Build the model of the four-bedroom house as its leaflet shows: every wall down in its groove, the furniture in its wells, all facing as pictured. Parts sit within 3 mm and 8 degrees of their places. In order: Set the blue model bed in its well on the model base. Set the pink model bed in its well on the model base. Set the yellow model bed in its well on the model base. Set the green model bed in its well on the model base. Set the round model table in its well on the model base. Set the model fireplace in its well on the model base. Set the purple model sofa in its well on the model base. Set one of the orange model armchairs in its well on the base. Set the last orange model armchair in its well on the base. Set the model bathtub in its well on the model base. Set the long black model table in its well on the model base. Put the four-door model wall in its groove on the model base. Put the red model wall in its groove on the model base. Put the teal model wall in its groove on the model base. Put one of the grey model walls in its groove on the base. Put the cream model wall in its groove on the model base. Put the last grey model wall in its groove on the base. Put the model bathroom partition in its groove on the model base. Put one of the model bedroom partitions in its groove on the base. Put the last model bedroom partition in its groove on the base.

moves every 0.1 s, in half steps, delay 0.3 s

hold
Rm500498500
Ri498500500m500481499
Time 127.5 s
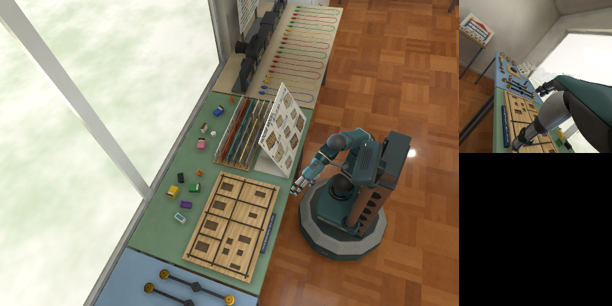C555 R543795400464588468429452448096t515488623i521606624m504606625e631823475

Ri496500500m500456485
Ri495500500m501444462
Rm502458456
Ri498500500m502481468
hold
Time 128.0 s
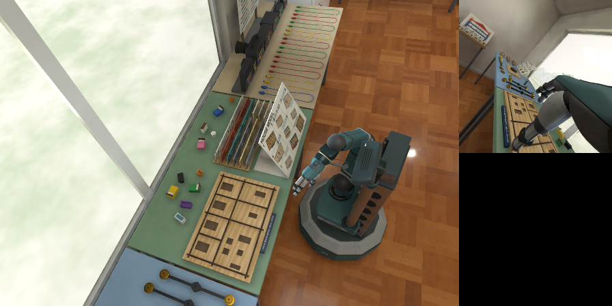C555 R543795400464588468429452448087t515488623i518605624m504574618e631823475

Rm501498493
Rt500501500i499499500m500500495
R500498500t500511501i499489501
R500496500t500514501
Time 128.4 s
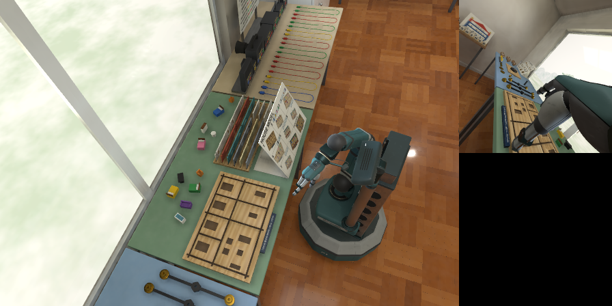C555 R543795400464588468429452448072t515488623i516605624m506544579e631823475

R500496500t500515501i500485501
Rt500513500i500487500
Rt500504500i500495500
Rt500515500i501486500m500500498
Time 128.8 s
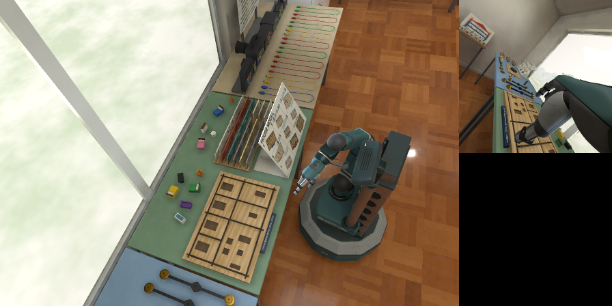C555 R543794401464588468429452448055t515499624i515595625m506544574e631823475

Rt500505500i500495500m500500499
Rt500516499i501484499m500500498
R500496500t500498500i500503500m500500501
R500490500e500492500
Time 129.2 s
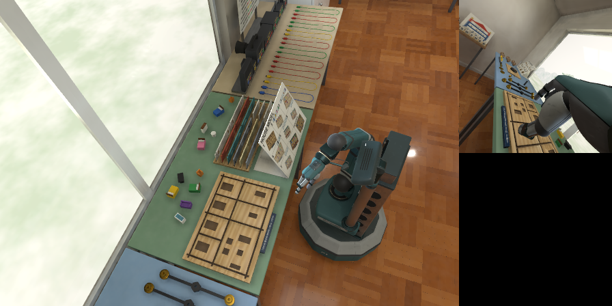C555 R543794400464588468429452448036t515512625i515581626m506544573e630823475

R500484500e501482502
R500476500e503474501
R500470500e500470500
R500462500e500464500
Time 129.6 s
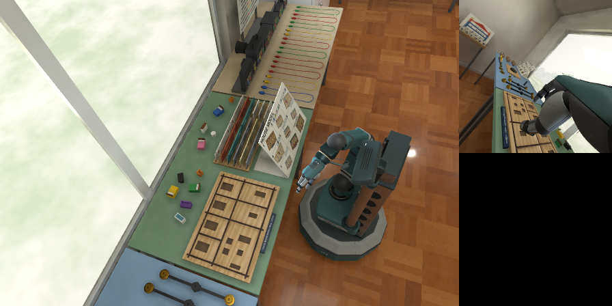C555 R543792400464588468429452448034t515514625i515580626m506544574e630823474

R500456500e499458498
R500450500e496456497
R500448500e494456496
R500452500e496458497
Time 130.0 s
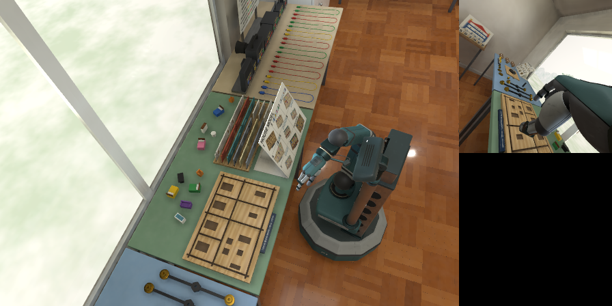C555 R543785400464588468429452448036t515512625i515582626m506544574e630816474

R501456502e500458500
R501458502e503458501
R500458500e503458501
R500458500e500458500
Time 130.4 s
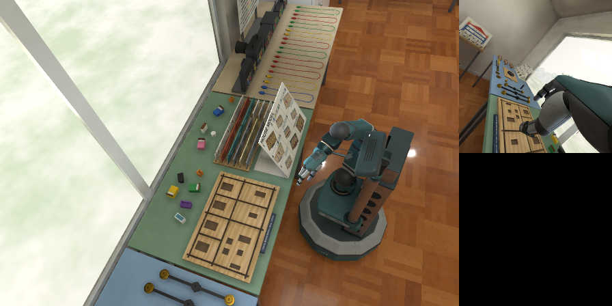C555 R543775400464588468429452448036t515512625i515582626m506544574e629807474

R500460500e501460502
R500458500e500458500
R500458500e501458502
R500458500e500458500
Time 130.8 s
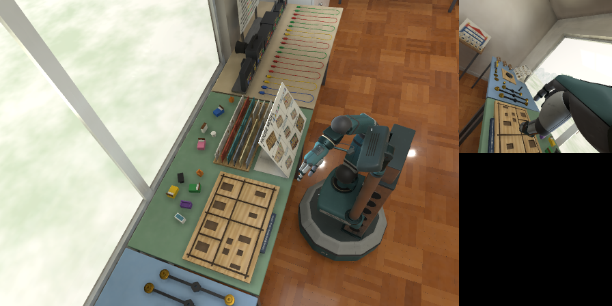C555 R543766400464588468429452448036t515512625i515582626m506544574e629798474

R500458500e501458502
R500456500e500458500
R501458502e500458500
R501460502e500460500
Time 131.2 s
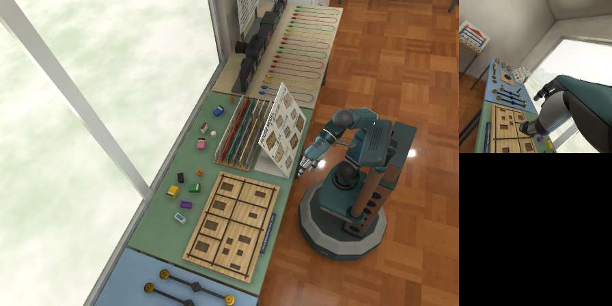C555 R543757400464588468429452448036t515512625i515582626m506544574e629789474

R500460500e500460500
R500460500e500460500
R500460500e501460502
R500460500e503458501
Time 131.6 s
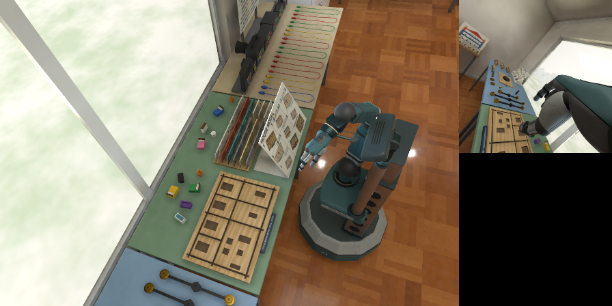C555 R543748401464588468429452448036t515512625i515582626m506544574e629780474

R500458500e501458502
R500456500e499458498
R500458500e500460500
R500460500e500458500
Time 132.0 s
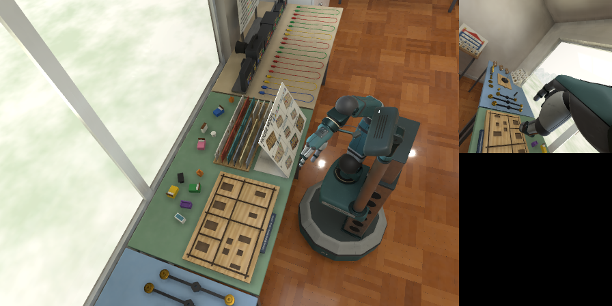C555 R543739400464588468429452448036t515512625i515582626m506544574e629771474

R500458500e500458500
R500458500e500458500
R500460500e501458502
R501458502e501458502
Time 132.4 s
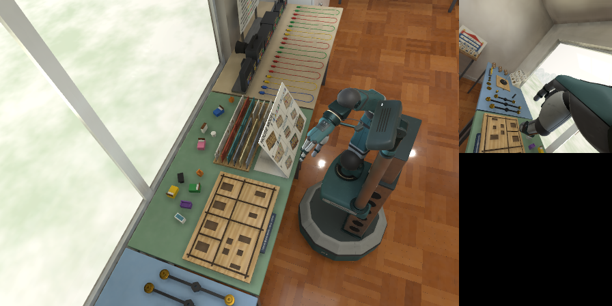C555 R543730400464588468429452448036t515512625i515582626m506544574e629762474

R501456502e500458500
R500456500e500458500
R500458500e500458500
R500460500e500458500
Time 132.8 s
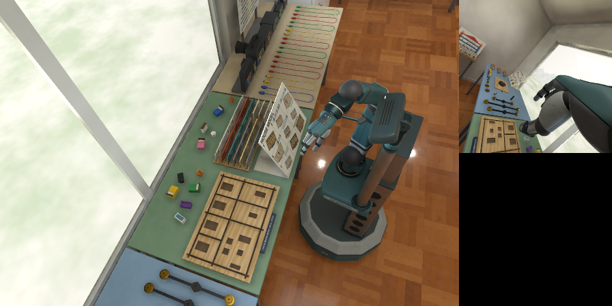C555 R543721401464588468429452448036t515512625i515582626m506544574e629753474

R500460500e501460502
R500464500e504460503
R500470500e507460505
R500478500e507468505
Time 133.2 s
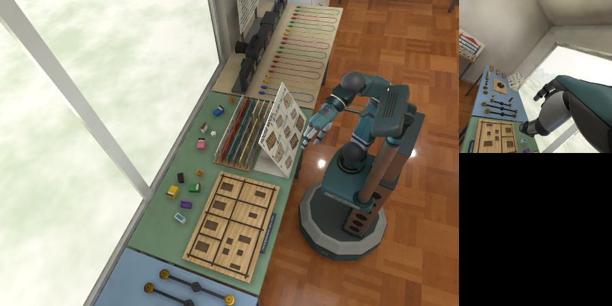C555 R543712401464588468429452448036t515512625i515582626m506544574e629744474

R500484500e504482503
hold
hold
hold
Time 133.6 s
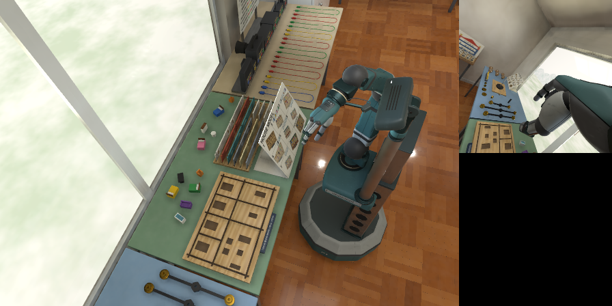C555 R543706400464588468429452448036t515512625i515582626m506544574e630736475

R500496500
R500490500e500490500
R500484500e500482500
R500476500e501476502
R500470500e500470500
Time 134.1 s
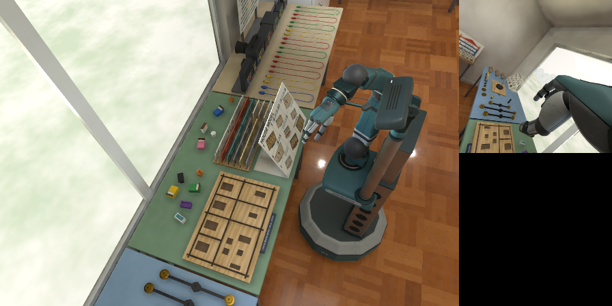C555 R543706400464588468429452448036t515512625i515582626m506544574e630735475

R500462500e500462500
R501456502e499458498
R501450502e496458497
R500448500e493456495
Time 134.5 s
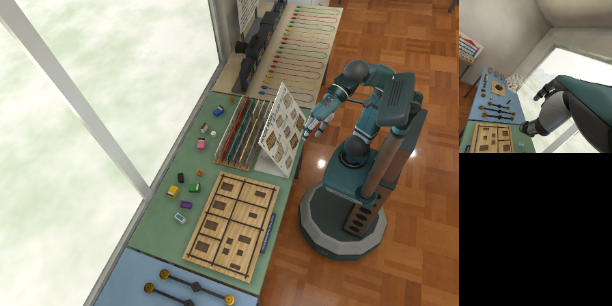C555 R543701400464588468429452448036t515512625i515582626m506544574e630730475

R499452498e496456495
R500456500e500458500
R501458502e503458501
R501458502e503458501
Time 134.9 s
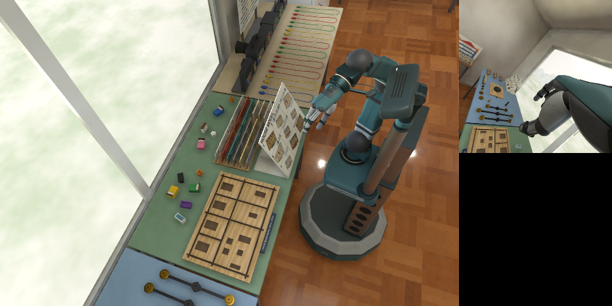C555 R543690401464588468429452448036t515512625i515582626m506544574e629721474

R500458500e500458500
R500456500e499458498
R500458500e500458500
R500458500e500458500
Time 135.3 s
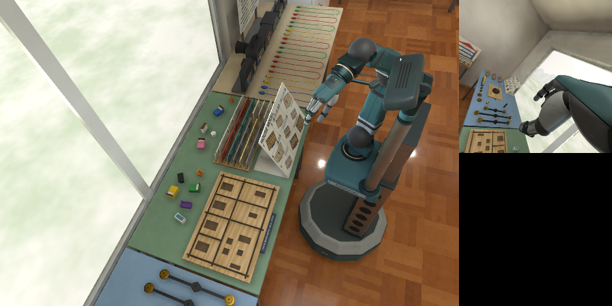C555 R543681401464588468429452448036t515512625i515582626m506544574e629712474

R500458500e501458502
R500456500e500458500
R500458500e500458500
R500460500e501458502
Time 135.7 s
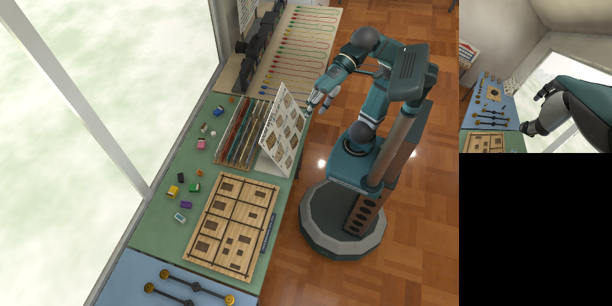C555 R543672400464588468429452448036t515512625i515582626m506544574e629703474

R500456500e500458500
R501456502e500458500
R500460500e501458502
R500458500e500458500
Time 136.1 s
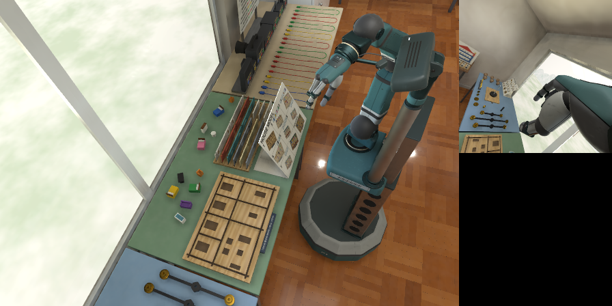C555 R543663400464588468429452448036t515512625i515582626m506544574e629694474

R500458500e500458500
R500456500e500458500
R501458502e501458502
R501458502e500458500
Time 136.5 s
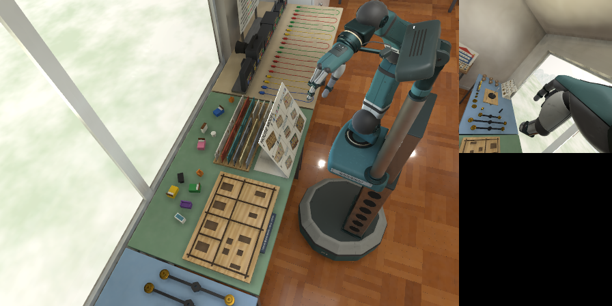C555 R543654400464588468429452448036t515512625i515582626m506544574e629685474

R500460500e501460502
R500460500e500458500
R500456500e499458498
R500456500e500458500
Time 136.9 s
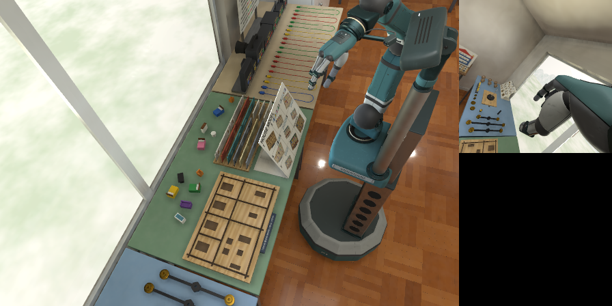C555 R543645401464588468429452448036t515512625i515582626m506544574e629676474

R500458500e500458500
R500458500e500458500
R500460500e501458502
R500458500e501458502
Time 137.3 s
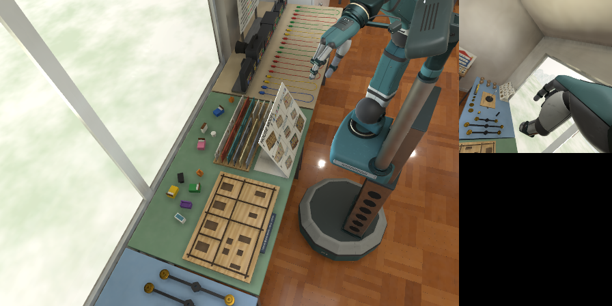C555 R543636400464588468429452448036t515512625i515582626m506544574e629667474

R501458502e501458502
R501460502e501458502
R500464500e504460503
R500470500e507460505
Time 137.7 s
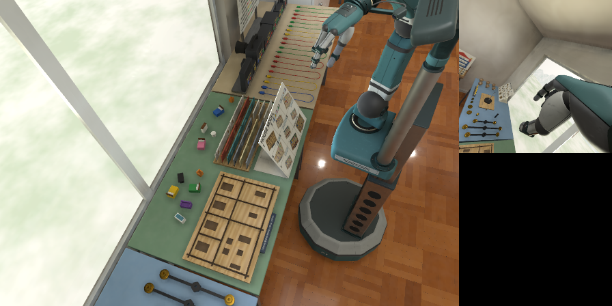C555 R543627400464588468429452448036t515512625i515582626m506544574e629658474

R500478500e504470505
R500486500e501484502
hold
hold
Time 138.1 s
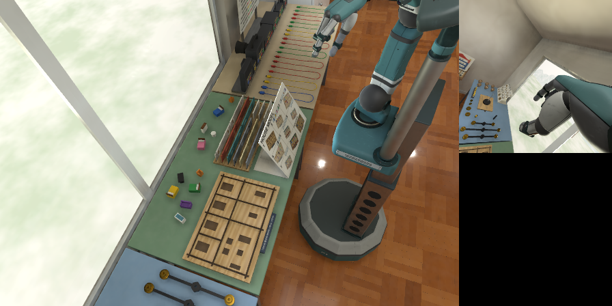C555 R543619400464588468429452448036t515512625i515582626m506544574e630649475

R500498500
hold
hold
E500501
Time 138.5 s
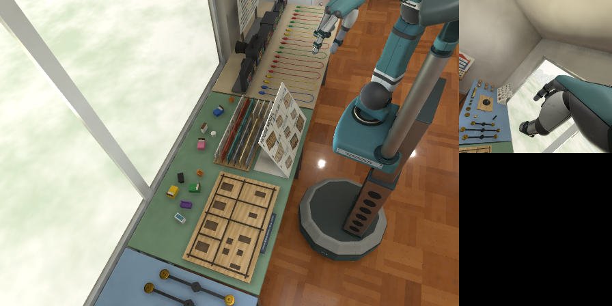C555 R543618400464588468429452448036t515512625i515582626m506544574e631647475

E509514
E525541
E546575
E563603
E571615
E566608
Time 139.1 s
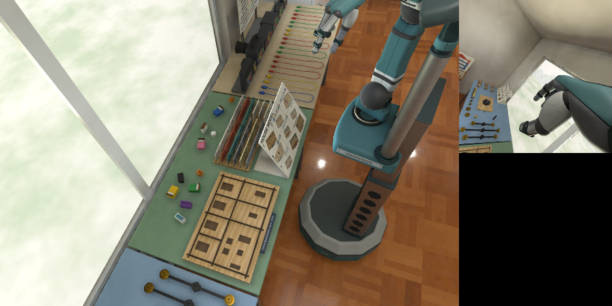C555 R543618400464588468429452448036t515512625i515582626m506544574e630647475

E551583
hold
hold
hold
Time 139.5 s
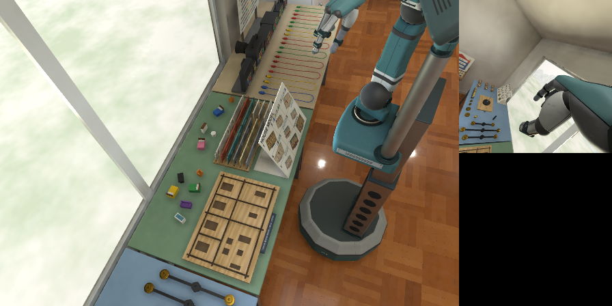C555 R543618400464588468429452448036t515512625i515582626m506544574e630647475

hold
hold
hold
hold
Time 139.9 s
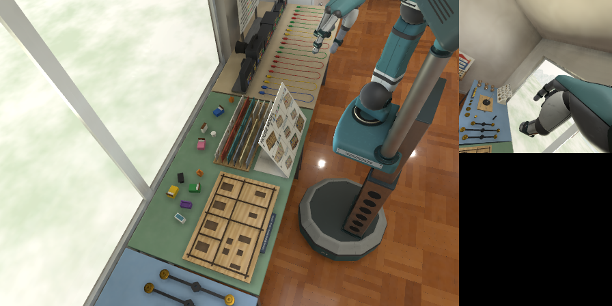C555 R543617400464588468429452448036t515512625i515582626m506544574e630647475

B499500503
B495500514
B489500532
B483499549
R506498496 B480499560
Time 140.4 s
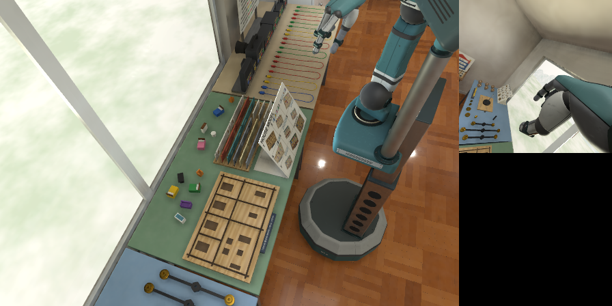C555 R543618400464588468429452448036t515512625i515582626m506544574e630647475

R504498498 B479499562
B480499557
B484499546
B490500530
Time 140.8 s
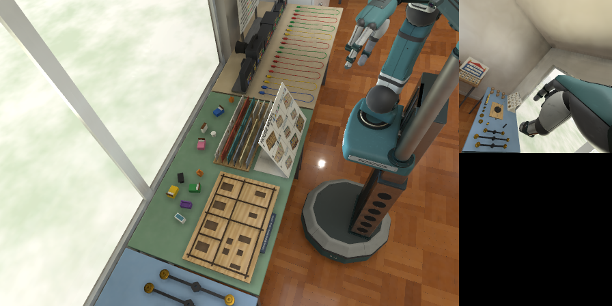C555 R560617384469588463438452438036t515512625i515582626m506544574e634647471

B498500513
R493500504 B509500513
B523500526
B536501544
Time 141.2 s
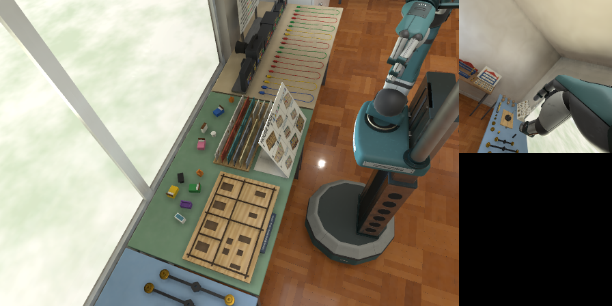C555 R574617373474588460446452431036t515512625i515582626m506544574e637647468

R494502498 B546502558
B553503566
B555503568
B552503563
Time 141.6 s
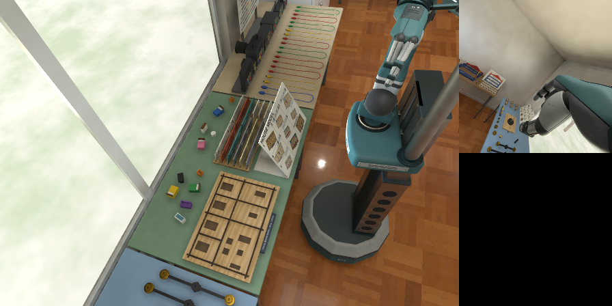C555 R571617370478588458452452426036t515512625i515582626m506544574e628647470

B545502554
B534501541
B520501525
R506498502 B508500508
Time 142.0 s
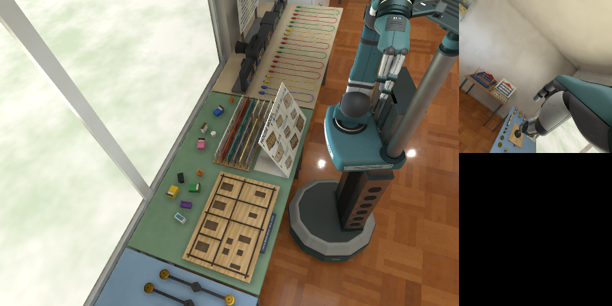C555 R565617362487588454467452418036t515512625i515582626m506544574e602647472

B505500490
B509500474
R492500502 B516500461
B522499450
